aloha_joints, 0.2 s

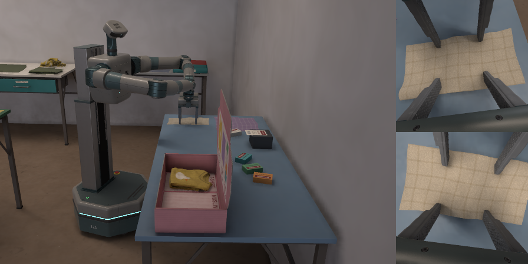R joints 88 12 -96 96 -89 77 -26, 555 63 15, -4 11 -99, 94 33 0, 94. L joints 89 56 -104 125 -98 50 -2, 525 165 19, 16 -46 -88, -94 -33 0, 94. Torso joints 614. Base. Camera 1259 -2016 752, -27 90 -34, 95 30 3
[1.559, 0.982, -1.807, 2.178, -1.704, 0.869, -0.032, 0.74, 1.543, 0.211, -1.681, 1.677, -1.559, 1.346, -0.448, 0.74, 0.614, 0.000, 0.000, 0.000]

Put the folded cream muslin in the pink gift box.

[1.548, 0.979, -1.809, 2.174, -1.714, 0.862, -0.031, 0.74, 1.535, 0.211, -1.686, 1.677, -1.567, 1.341, -0.447, 0.74, 0.614, 0.000, 0.000, 0.000]
